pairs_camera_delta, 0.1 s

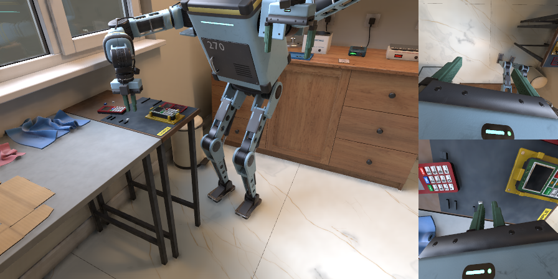R -324 -130 1140, 3 85 52, 100 -1 -6, 17. L 219 -250 773, 3 85 52, -76 -32 57, 110. Base. Camera 1288, -3 -85 -52

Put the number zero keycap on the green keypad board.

R: position x=-18 y=+13 z=+9 rotation rx=+0.2 ry=+6.4 rz=+4.5 | L: position x=+0 y=+0 z=+0 | base forward=+0 left=+0 turn_left=+0.0
